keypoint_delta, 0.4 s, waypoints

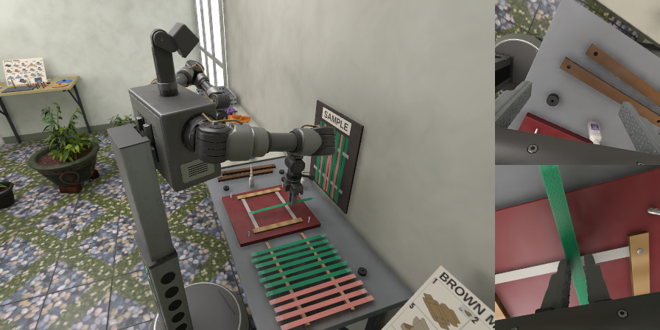R 190 841 1074, 0 100 -1, 30 0 -95, 18. L -162 731 1383, 0 100 0, 82 0 57, 110. Base. Camera 908, -1 51 86, 100 3 0

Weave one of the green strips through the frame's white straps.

R495522631510499499507499507 L500500500499500500500501500 B500500500
